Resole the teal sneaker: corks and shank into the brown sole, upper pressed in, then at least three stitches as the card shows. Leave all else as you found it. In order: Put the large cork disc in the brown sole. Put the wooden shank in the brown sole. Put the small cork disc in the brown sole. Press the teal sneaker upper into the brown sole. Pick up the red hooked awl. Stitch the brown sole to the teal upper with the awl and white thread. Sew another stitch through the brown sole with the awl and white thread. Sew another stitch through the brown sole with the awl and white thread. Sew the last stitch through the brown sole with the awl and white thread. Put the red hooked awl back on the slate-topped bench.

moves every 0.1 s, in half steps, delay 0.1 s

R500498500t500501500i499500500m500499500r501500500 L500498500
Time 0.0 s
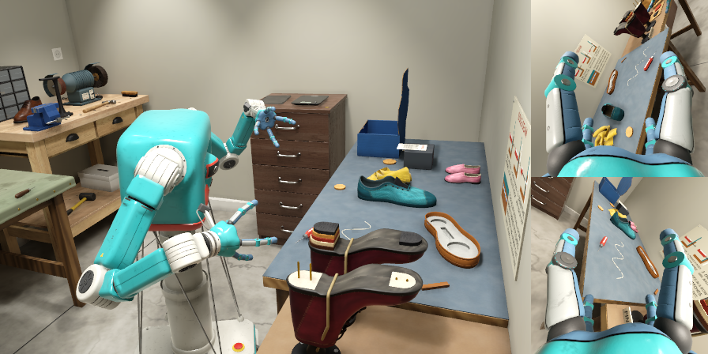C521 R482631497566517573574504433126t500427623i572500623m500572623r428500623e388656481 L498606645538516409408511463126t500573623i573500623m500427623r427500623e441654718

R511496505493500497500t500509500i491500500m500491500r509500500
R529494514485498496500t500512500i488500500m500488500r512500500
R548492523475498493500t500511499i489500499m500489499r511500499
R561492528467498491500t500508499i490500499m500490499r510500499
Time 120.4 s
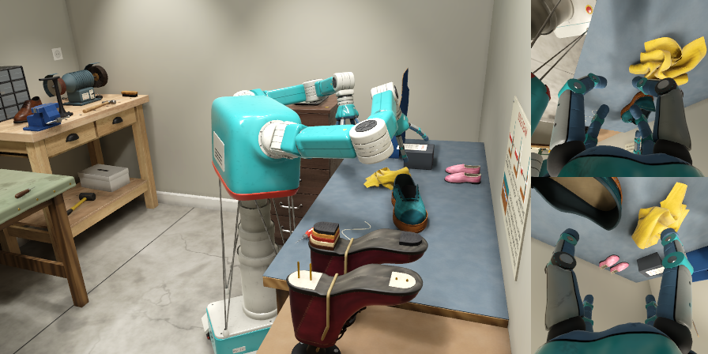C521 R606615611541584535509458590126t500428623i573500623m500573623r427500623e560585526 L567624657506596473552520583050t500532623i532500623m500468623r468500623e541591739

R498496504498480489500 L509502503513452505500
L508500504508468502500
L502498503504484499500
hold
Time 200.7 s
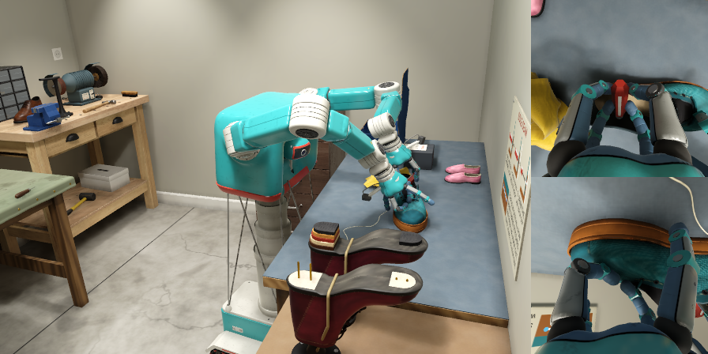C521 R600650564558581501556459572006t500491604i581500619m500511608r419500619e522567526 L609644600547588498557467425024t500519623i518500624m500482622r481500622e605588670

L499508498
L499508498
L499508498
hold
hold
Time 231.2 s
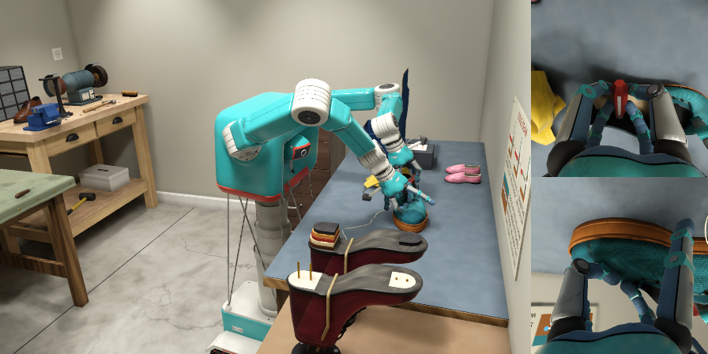C521 R600650564558581501556459572006t500491604i587500616m500511608r418500619e524560533 L610645600544590500565468431024t500519623i518500624m500482622r481500622e605589670

R499488503t500496506i503500498m500499501r497500498 L503502498
R492470503506510501500t500495506i506500495m500502502r490500493
R482458502509520503500t500495504m500505502r489500492
R473472504516528509500m500505502r490500492e483472504
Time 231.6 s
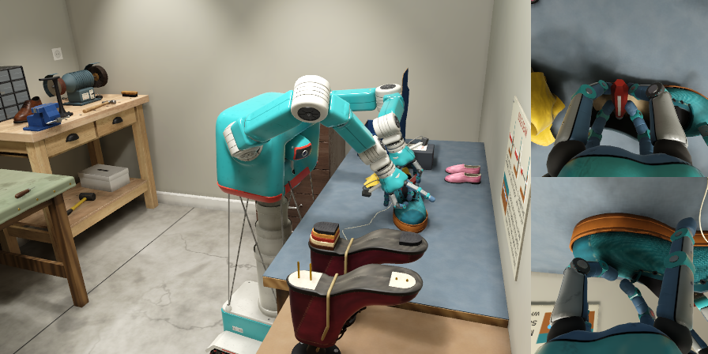C521 R599646565557582501560458569010t500487610i589500615m500511610r413500615e523557533 L610645600543590500565469430024t500519623i518500624m500482622r481500622e605589670

R471492508522534511500i505500496r493500495
R470504509522538514500
R470506506520538515500i504500497
R470504509519538516500i503500497
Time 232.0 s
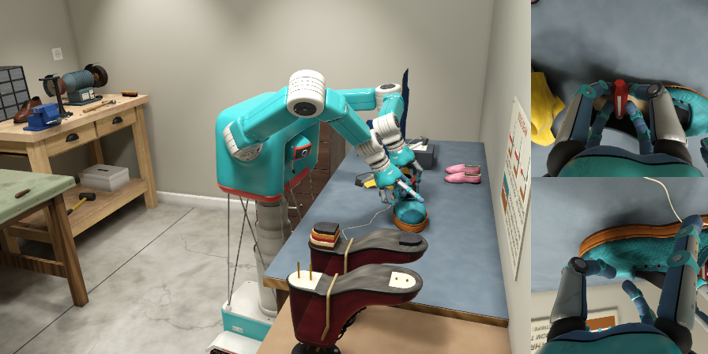C521 R593645566549587500578456544016t500485611i592500612m500515611r404500609e520554533 L610645600543590500565469430024t500519623i518500624m500482622r481500622e605589670

R470506509518538519500i503500497
R470506506516538520500i503500497
R470508506515538521500i505500495
R470508509510538522500
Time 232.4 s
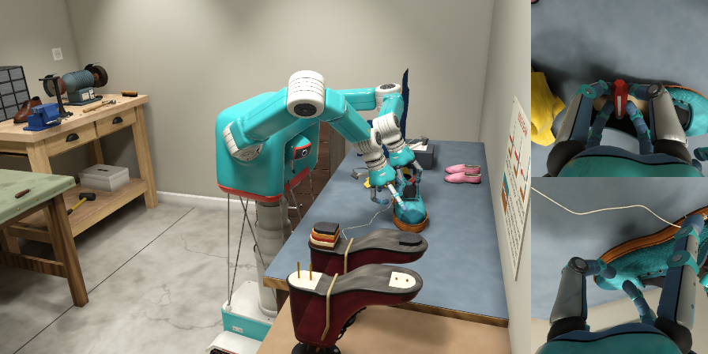C521 R587647567537593500592464514016t500485611i592500612m500515611r404500609e520554533 L610645600543590500565469430024t500519623i518500624m500482622r481500622e605589670

R470508509510536525500e511500512
R470508509508536526500i503500497e512502511
R468510507507538524500i503500497e513506508
R468510507504538524500
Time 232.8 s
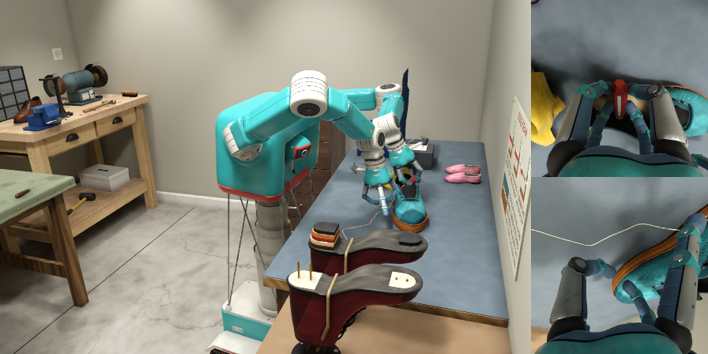C521 R580649569519598500597481485016t500485611i593500612m500515611r404500609e522555534 L610645600543590500565469430024t500519623i518500624m500482622r481500622e605589670

R468510507503536525500
R474506508502530520500
R482504505500524514500
R489502502501514509500
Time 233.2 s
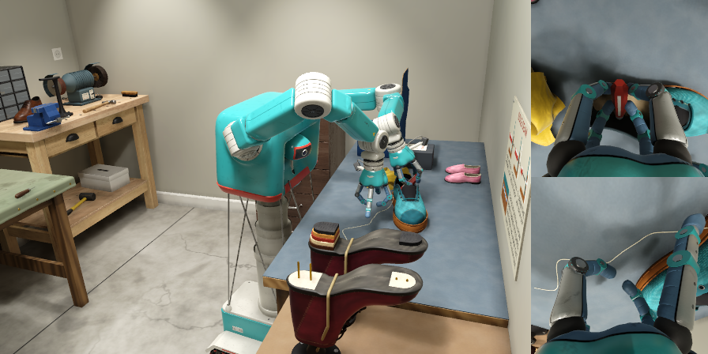C521 R574652571502600500592498461016t500485611i593500612m500515611r404500609e524556536 L610645600543590500565469430024t500519623i518500624m500482622r481500622e605589670

hold
hold
hold
R499520503499502498500
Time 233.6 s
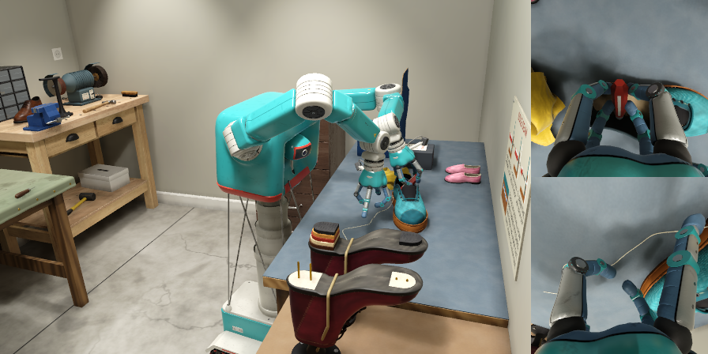C521 R573652571500600500591500457016t500485611i593500612m500515611r404500609e525557536 L610645600543590500565469430024t500519623i518500624m500482622r481500622e605589670

R499542503499504498500
R498552501e524524510
R500546500e521522510
R498534501
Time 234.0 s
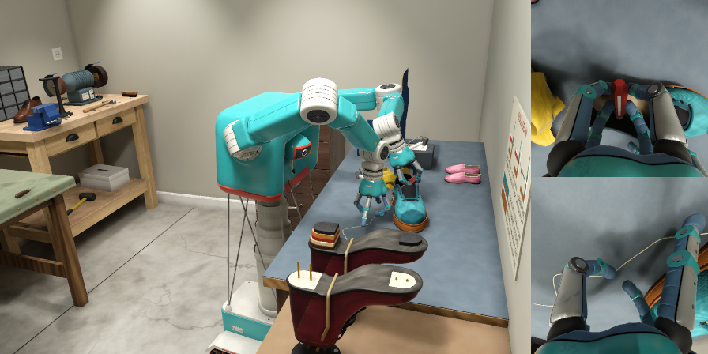C521 R573661571500600500590500456016t500485611i593500612m500515611r404500609e528560537 L610645600543590500565469430024t500519623i518500624m500482622r481500622e605589670

R498520501
R498508501
hold
Ri505500496
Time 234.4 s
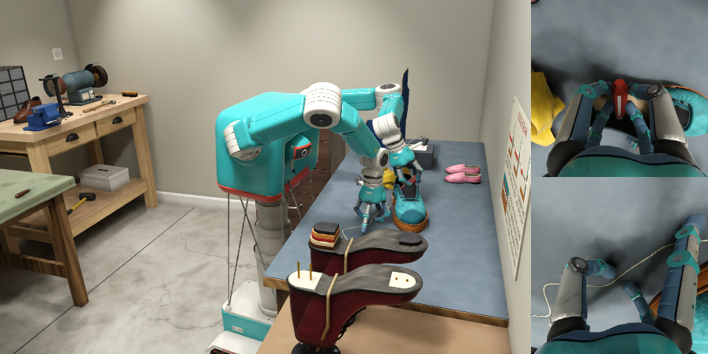C521 R573665571500600500590500456016t500485611i593500612m500515611r404500609e531563538 L610645600543590500565469430024t500519623i518500624m500482622r481500622e605589670

Ri505500495
R500498500
R500500500i503500497
R498500501i502500498
R498502501
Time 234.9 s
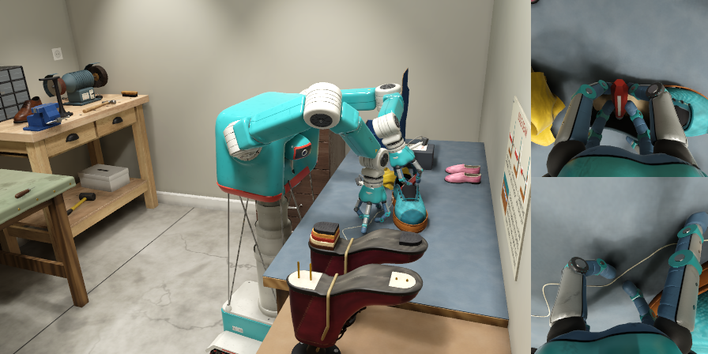C521 R573665571500600500590500456016t500485611i594500610m500515611r404500609e531563538 L610645600543590500565469430024t500519623i518500624m500482622r481500621e605589670

hold
hold
R498502501500502500500t500504501m500497501
R498504501501502502500m500496501
R497504499t500504501m500496501
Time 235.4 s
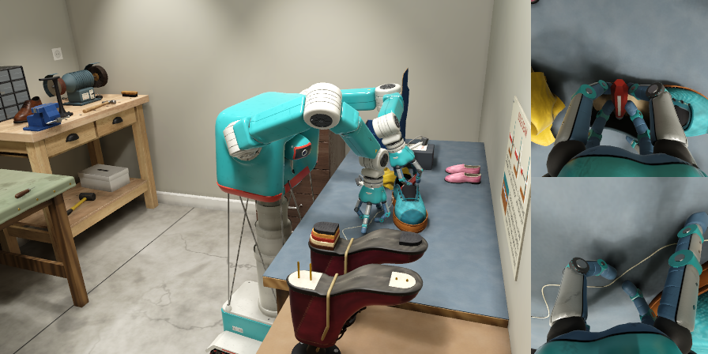C521 R573666571501600500589499455013t500487611i594500610m500513611r404500609e531564538 L610645600543590500565469430024t500519623i518500624m500482622r481500622e605589670

Rt500504501m500496501
Rt500504501m500496501
R497506499t500504501m500496501
Rt500504501m500496501
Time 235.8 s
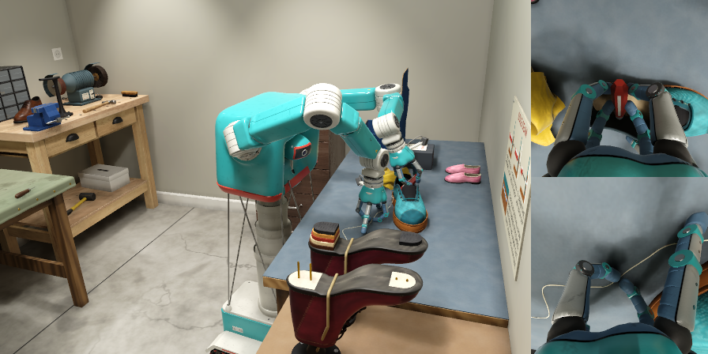C521 R573666571500600500589500455001t500493611i594500610m500508610r404500609e531564538 L610645600543590500565469430024t500519623i518500624m500482622r481500622e605589670

Rt500504501m500496501
Rt500501500m500499500
Rt500502498i500500499m500496497r502500502
Rt500503498i497500502m500495497r505500504
Ri496500503r505500505
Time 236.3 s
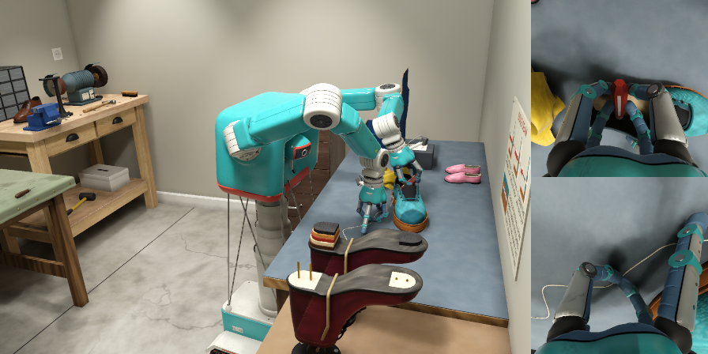C521 R573666571500600500589500455000t500496610i594500610m500506610r404500609e531564538 L610645600543590500565469430024t500519623i518500624m500482622r481500621e605589670

Ri496500504r505500504
Ri496500504r505500504
R497500499
R497494499
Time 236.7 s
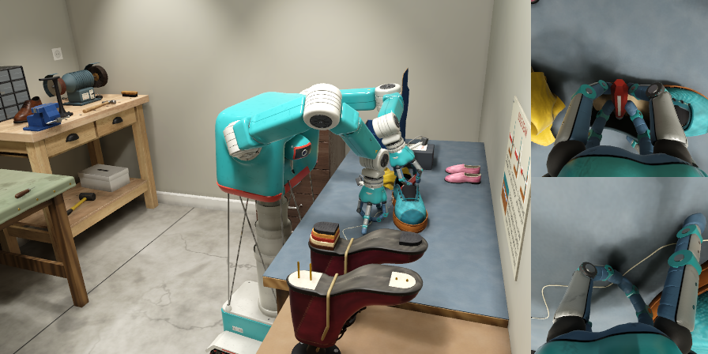C521 R573666571500600501589500455000t500496610i593500612m500505610r408500612e531564538 L610645600543590500565469430024t500519623i518500624m500482622r481500622e605589670

R497488499i495500504
R496482498
R496484498498492494500
R495488496498480487500
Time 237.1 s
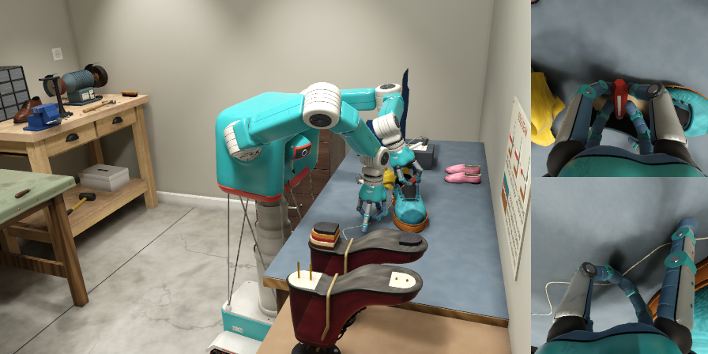C521 R573664571500600500589500455000t500496611i588500615m500505611r412500616e530563537 L610645600543590500565469430024t500519623i518500624m500482622r481500621e605589670

R492494496496472481500
R494498495497468478500
R494498495495468479500
R495498496494468480500e486500483
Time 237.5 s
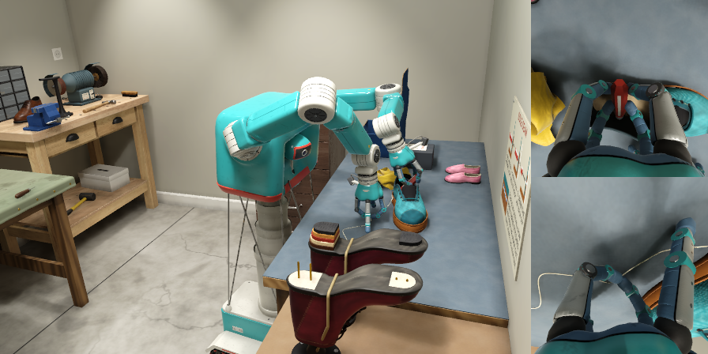C521 R572663570513599499595487473000t500496611i588500616m500505611r413500616e527559536 L610645600543590500565469430024t500519623i518500624m500482622r481500621e605589670

R497500495494470480500
R495502493494470480500e485508479
R494500495494478485500e486512476
R494498495e489516476
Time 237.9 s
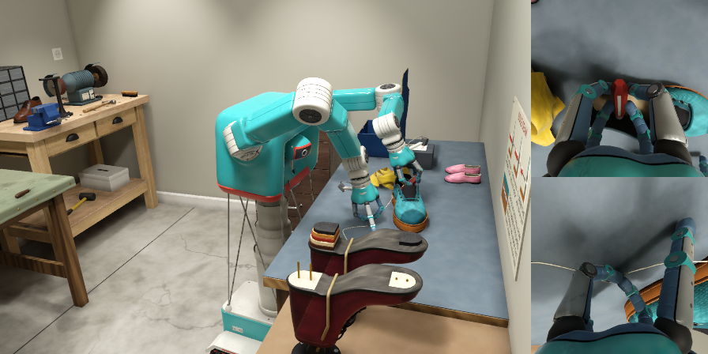C521 R572663569528596499596472496000t500496611i588500616m500505611r413500616e524559533 L610645600543590500565469430024t500519623i518500624m500482622r481500621e605589670

R494498495e493510486
hold
hold
hold
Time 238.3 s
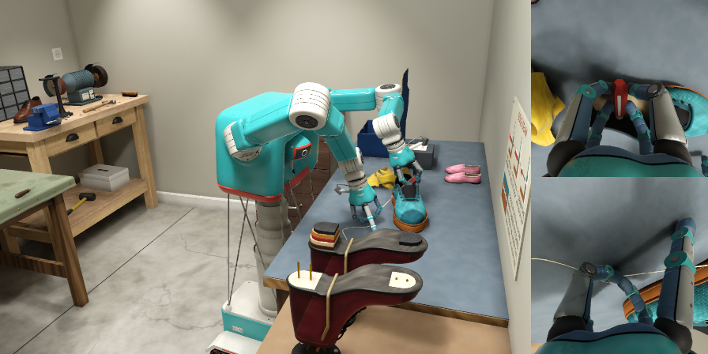C521 R571663568531595498595469500000t500496611i588500616m500505611r413500616e522561529 L610645600543590500565469430024t500519623i518500624m500482622r481500621e605589670

hold
R501496504
R500496507
R498496508
R497496509
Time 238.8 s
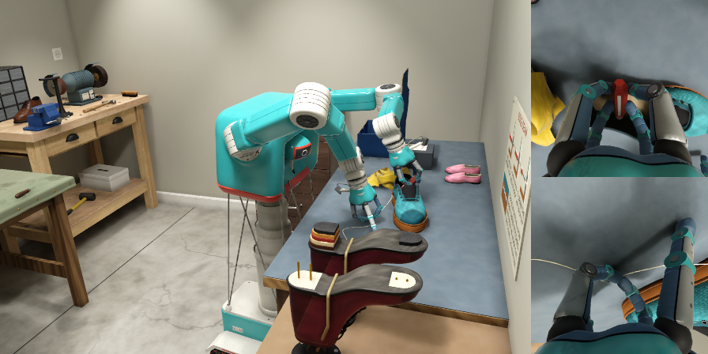C521 R571663568531595498595469500000t500496611i588500616m500505611r413500616e522561530 L610645600543590500565469430024t500519623i518500624m500482622r481500621e605589670

R498496511
R498496508
hold
R498498501
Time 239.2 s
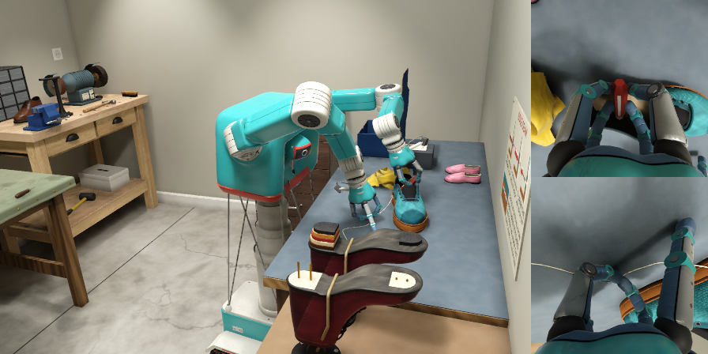C521 R571663570531595498595469500000t500496611i588500616m500505611r413500616e523561531 L610645600543590500565469430024t500519623i518500624m500482622r481500621e605589670

hold
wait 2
R485494513502508499500
R468492524503518498500
R462494533503526498500
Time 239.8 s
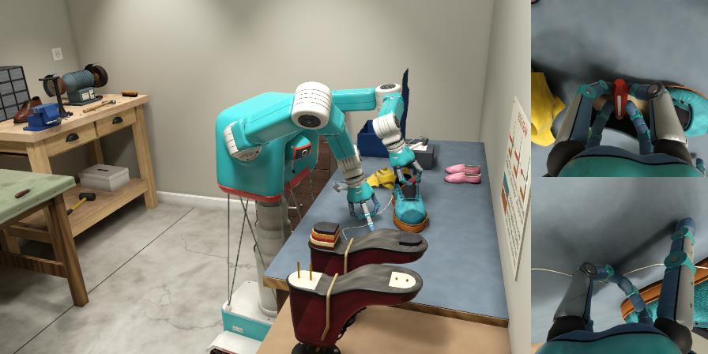C521 R569663572531595498595469496000t500496611i588500616m500505611r413500616e523561531 L610645600543590500565469430024t500519623i518500624m500482622r481500621e605589670

R465496537502528499500
R472498534500524500500
R482500527500518500500
R489502522500514500500
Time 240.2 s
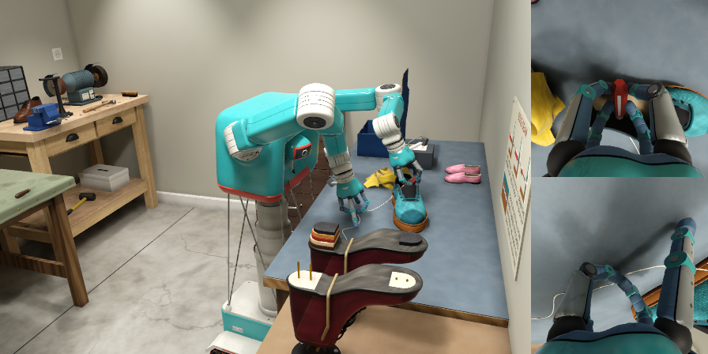C521 R563662579531595493592469478000t500496611i588500616m500505611r413500616e526563533 L610645600543590500565469430024t500519623i518500624m500482622r481500621e605589670

R490502521500512500500e519504521
R494500512500508500500e512500518
Re503500505
hold
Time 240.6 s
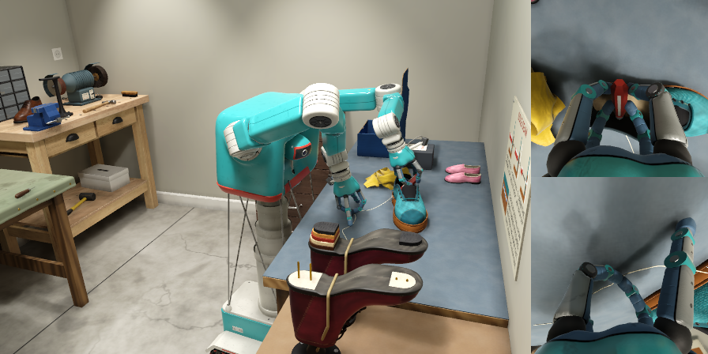C521 R561663582530595491591469472000t500496611i588500616m500505611r413500616e529563536 L610645600543590500565469430024t500519623i518500624m500482622r481500621e605589670

R498498501
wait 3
Rt500501498i501500499m500497497r498500498
Rt500497499i504500497m500502499r494500495
Rt500492500m500506500
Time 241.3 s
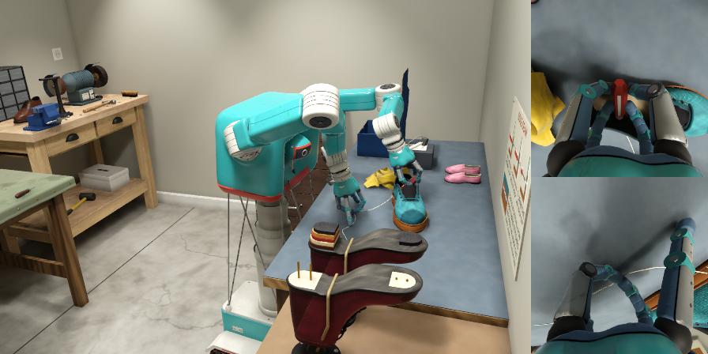C521 R561663582530595491591469472000t500496611i587500616m500505611r413500616e530563536 L610645600543590500565469430024t500519623i518500624m500482622r481500621e605589670

Rt500492501i509500492m500507501
Ri507500494m500506501
Rr495500496
hold
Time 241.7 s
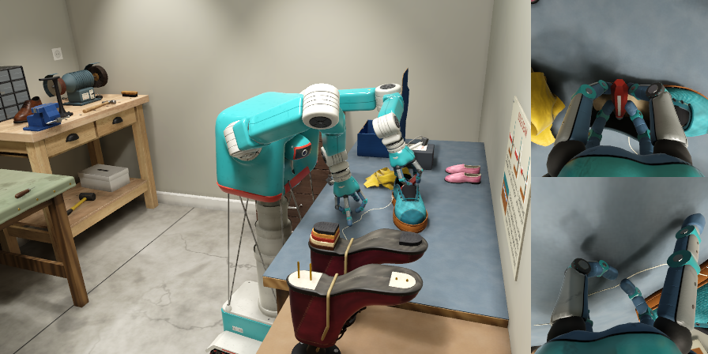C521 R561663582530595491591469472011t500488611i593500611m500512611r410500614e530563536 L610645600543590500565469430024t500519623i518500624m500482622r481500621e605589670

Ri503500497
Rr497500497
Rr497500497
R500490500i502500498r497500497
R500480500r498500498
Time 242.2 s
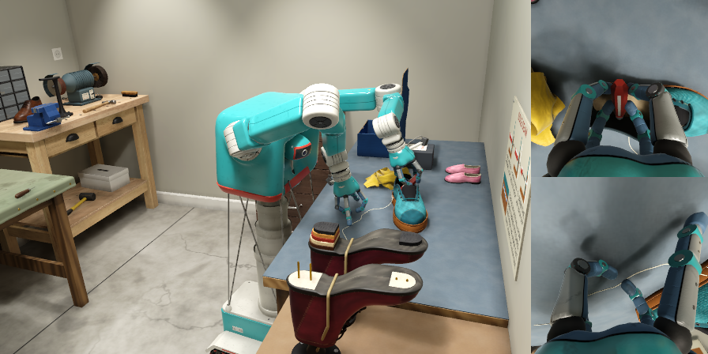C521 R561663582530595491591469472012t500487611i594500611m500513611r407500612e530563536 L610645600543590500565469430024t500519623i518500624m500482622r481500621e605589670

R504478499499510498500
R508484497497524495500i502500498
R511492495497532495500r498500498
R513494494497534495500r498500498
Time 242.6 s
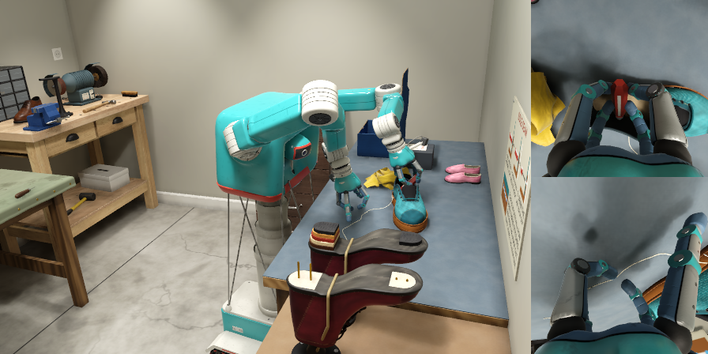C521 R563660582531594487586467462012t500487611i593500611m500513611r409500613e529561537 L610645600543590500565469430024t500519623i518500624m500482622r481500621e605589670

R508496497497524495500i502500498
hold
Rr496500497
Ri502500498
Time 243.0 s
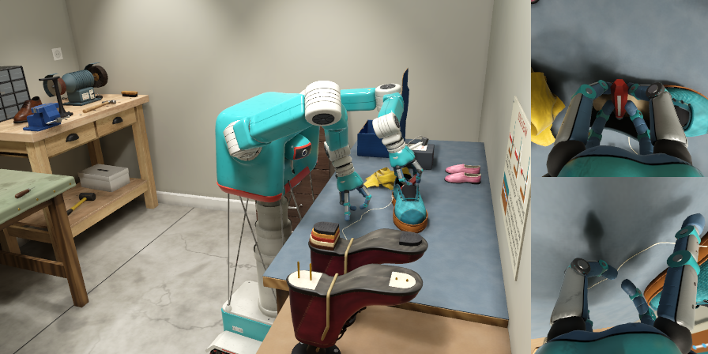C521 R564659581531593481579464451012t500487611i592500612m500513611r410500614e531562539 L610645600543590500565469430024t500519623i518500624m500482622r481500621e605589670

Rt500502500i504500496m500498500r494500495
R511496495497496499500t500505500m500495500e499494503
R525494487495490496500t500505500e499492506
R539492483492486496500t500505500m500495500
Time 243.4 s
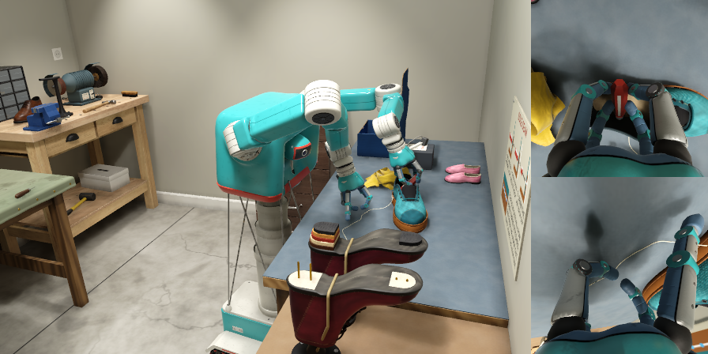C521 R566659580531593480580463453007t500490611i592500612m500510611r405500609e531562540 L610645600543590500565469430024t500519623i518500624m500482622r481500621e605589670

R544490479491484494500t500505500m500495500
R542492480492484496500t500505500m500495500
R537494484494484495500t500502499m500498498
R533496487494488495500t500503497i502500499m500495496r502500502
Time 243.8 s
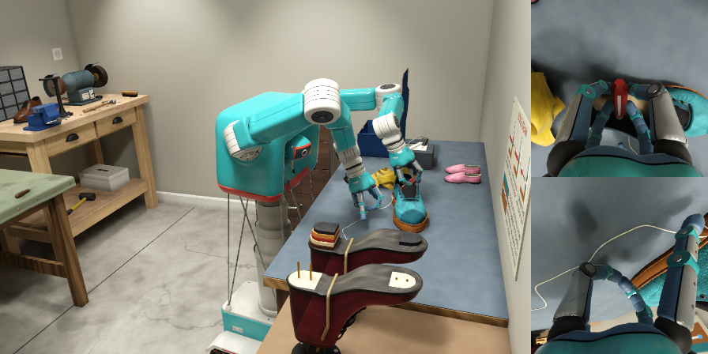C521 R575658576537591479584458465000t500495612i592500612m500506612r404500609e531561540 L610645600543590500565469430024t500519623i518500624m500482622r481500621e605589670

R526500489497492495500t500503498i501500500m500495497r503500503
R522502492498492497500i499500500r504500503
R522502492498494497500i498500501r503500503
R514502495498496497500t500503498i499500501r503500502
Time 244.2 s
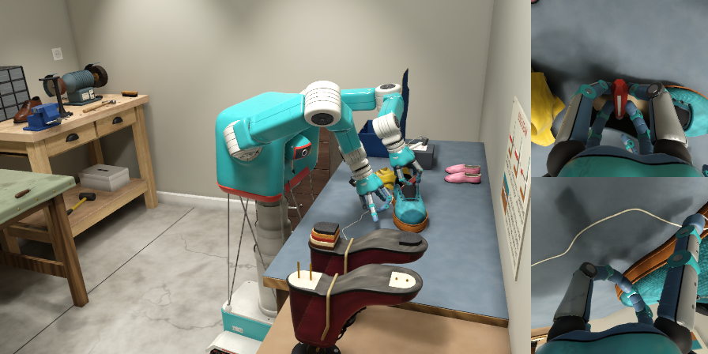C521 R581658573541589479584454472000t500496612i591500613m500506612r408500612e531562539 L610645600543590500565469430024t500519623i518500624m500482622r481500621e605589670

Rr504500503
hold
R498496501t500502498i501500499m500496497r503500502
hold
Rr502500501
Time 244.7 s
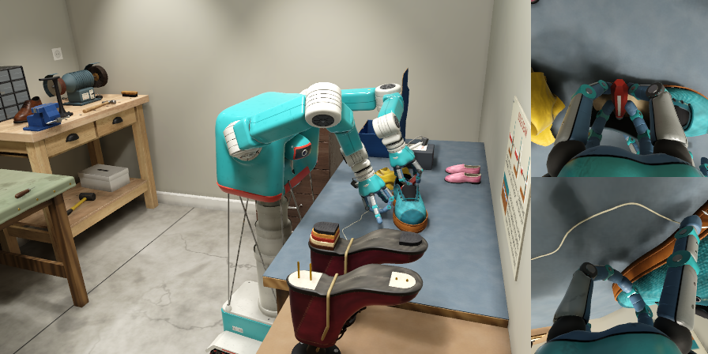C521 R583659573542588479584453473000t500496612i591500613m500506612r412500615e531563539 L610645600543590500565469430024t500519623i518500624m500482622r481500621e605589670

R498496501500502500500t500502498i499500501m500497497
R497498499500508500500i498500501
R496500498500512500500i498500501
R498504497500512500500e507502510
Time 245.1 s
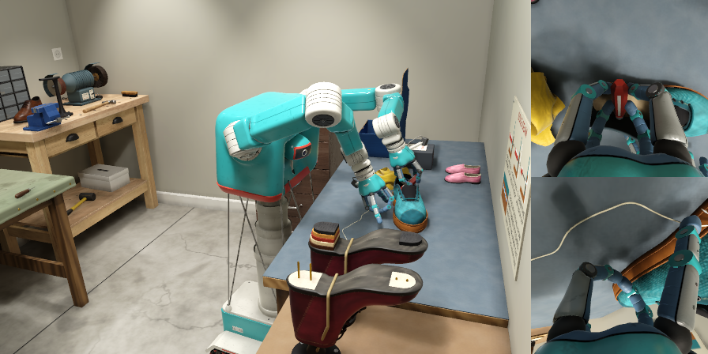C521 R583659573542588478583453471000t500496611i590500614m500506611r414500616e532563539 L610645600543590500565469430024t500519623i518500624m500482622r481500621e605589670

R499506498500508500500t500501499i498500501m500497498
R497506499
R497506499
R498506501
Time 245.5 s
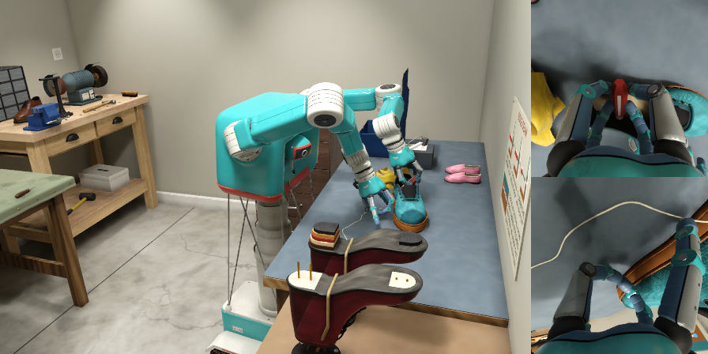C521 R583660572540588476582453466000t500495611i587500615m500506611r414500616e533564540 L610645600543590500565469430024t500519623i518500624m500482622r481500621e605589670

R500506500
R500506500
R498504501
R498502501
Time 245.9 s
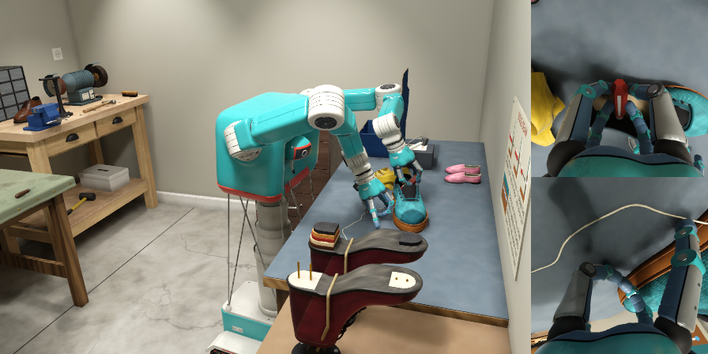C521 R583662572540588476582453466000t500495611i587500616m500506611r414500616e533566540 L610645600543590500565469430024t500519623i518500624m500482622r481500621e605589670

Rm500498498
hold
hold
R497488499498500501500
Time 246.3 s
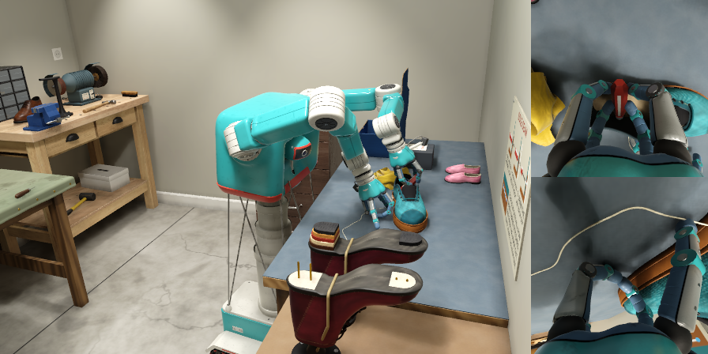C521 R583663572540588476582453466000t500495611i587500616m500506611r414500616e534566540 L610645600543590500565469430024t500519623i518500624m500482622r481500621e605589670

R497480499496500501500
R501480504
R501486509
R500494507
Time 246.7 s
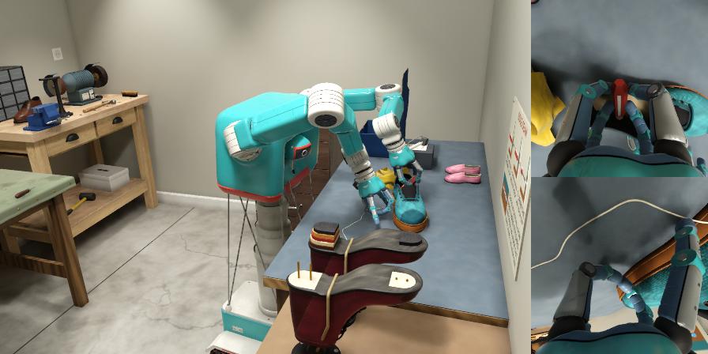C521 R583660573540588474582453467000t500495611i587500616m500506611r414500616e533564541 L610645600543590500565469430024t500519623i518500624m500482622r481500621e605589670

R497502507
R498506504
R499508503
R498510501
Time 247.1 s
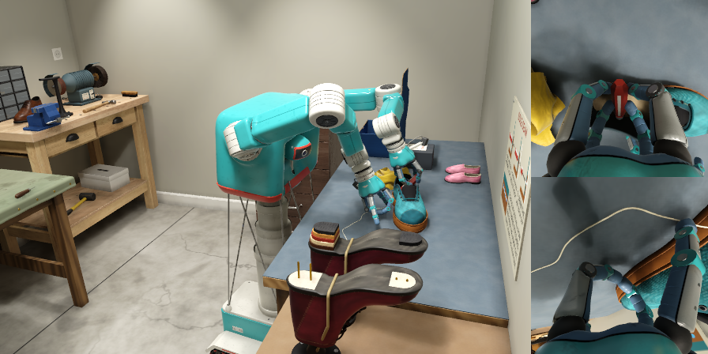C521 R583661574540588474582453467000t500495611i587500616m500506611r414500616e534565542 L610645600543590500565469430024t500519623i518500624m500482622r481500621e605589670

R497508499
R497504499m500497498
Rt500503498i498500501m500495497r501500501
Ri496500502r503500502
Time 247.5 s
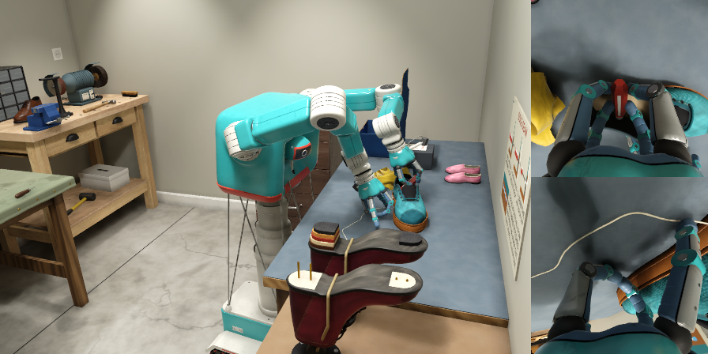C521 R583663574540588474582453467000t500496611i587500615m500506611r414500616e535566542 L610645600543590500565469430024t500519623i518500624m500482622r481500621e605589670

R498498501498500501500m500495497r504500502
Rt500503498i497500502m500495497r504500502
hold
Rt500504498m500494497r501500501
R497500499i497500502r501500501
R494500499500498500500
